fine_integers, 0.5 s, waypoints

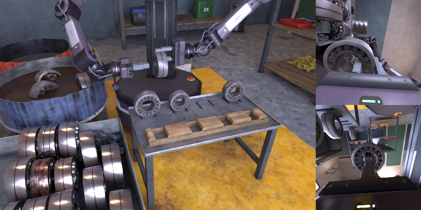R 285 9 483, -48 88 0, -88 -48 0, 0. L 259 56 526, 47 -88 -1, 1 -1 100, 32. Base. Camera 1224 264 872, -83 -18 -52, -21 98 -1
28468,872,48259,-15712,9302,15649,0,25905,5564,52565,15430,3889,3824,3167,0,0,0

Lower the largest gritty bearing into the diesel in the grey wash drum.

28129,1294,48315,-15713,9302,15647,24,25827,5360,53284,15320,3855,3839,0,3,7,0
